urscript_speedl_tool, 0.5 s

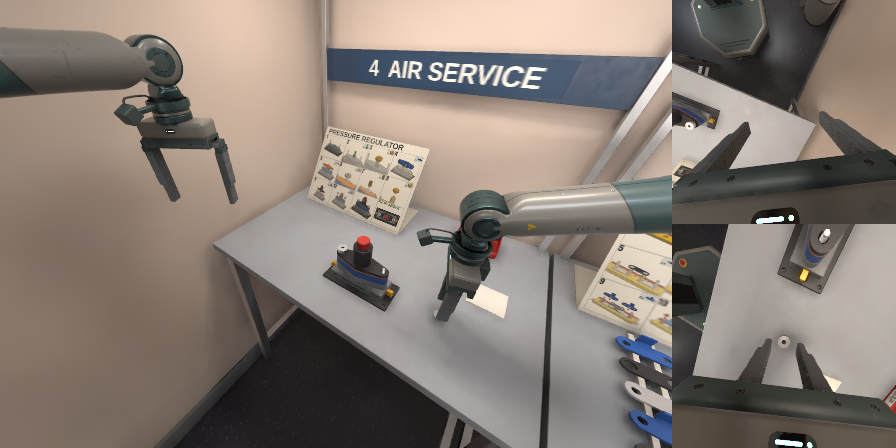R 251 501 345, 0 100 0, 36 0 93, 46. L -304 291 490, 0 100 0, -100 0 7, 128. Base. Camera 1403, 0 60 80, 100 0 0

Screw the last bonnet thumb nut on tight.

speedl(in_tool([0.000, 0.000, 0.066, 0.00, 0.00, 0.00]), a=5) # right
rq_move(164) # right
speedl(in_tool([0.000, 0.000, 0.000, 0.00, 0.00, 0.00]), a=5) # left
rq_move(0) # left
set_base([0.000, 0.000, 0.000])
